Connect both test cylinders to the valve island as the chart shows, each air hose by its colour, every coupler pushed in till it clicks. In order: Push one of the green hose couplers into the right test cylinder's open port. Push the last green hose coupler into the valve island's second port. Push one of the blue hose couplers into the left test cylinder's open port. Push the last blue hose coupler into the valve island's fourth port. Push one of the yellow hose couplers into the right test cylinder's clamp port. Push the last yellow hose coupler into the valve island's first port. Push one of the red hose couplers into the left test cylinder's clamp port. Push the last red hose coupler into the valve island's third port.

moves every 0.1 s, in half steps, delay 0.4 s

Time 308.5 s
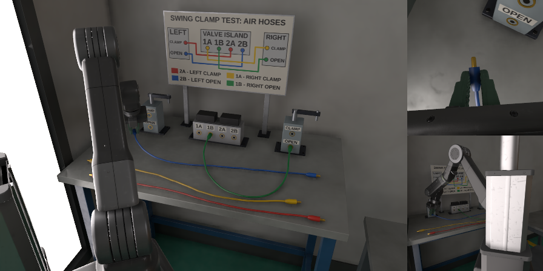C530 R428664544493591541599500517015e435553447

R514512523503532499500
R514510523500526500500
R515508528500520500500
R513506527
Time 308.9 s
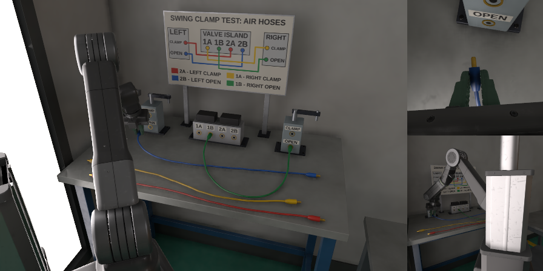C530 R432668549505591541599500488015e433558452

R510502523
R507500514
R502498505
R501498498500502500500
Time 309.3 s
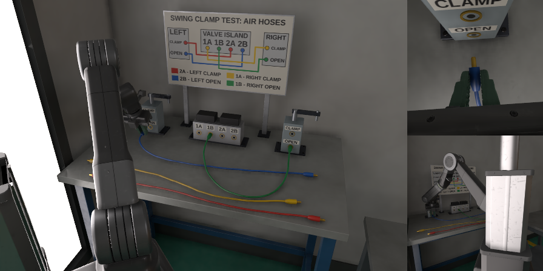C530 R435670555513591540596500471015e433563457

hold
R501498498
hold
R503500503
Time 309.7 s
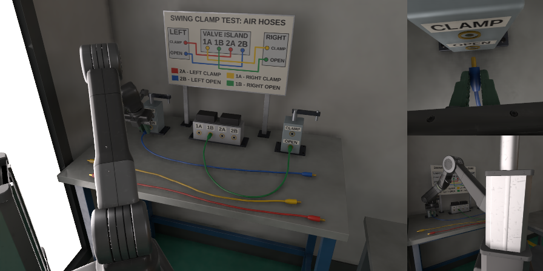C530 R436670558513591540596500471015e433565459

R505502509
R506500511
R505498513
R505498513
